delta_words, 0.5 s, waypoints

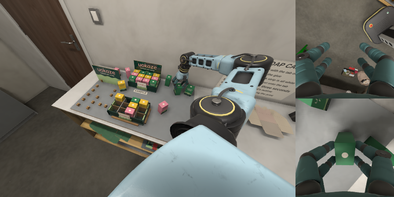R 239 520 560, 0 100 0, 100 0 9, 35, tips 19 -25 131, 19 26 131, -19 26 131, -19 -25 131. L -524 374 -114, 0 100 0, 100 -1 10, 58, tips 18 37 131, 19 -37 131, -19 -37 131, -19 37 131. Base. Head -46 50. Camera 614, 0 77 64, 100 0 0

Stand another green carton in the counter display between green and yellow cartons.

R left 43 up 96 near 14 ccw 12 close 16t500510497i500483495m500484495r500516495 L near 1 tipaway 0 open 1t500500500i500500500m500499500r500500500 B500500500 E500500
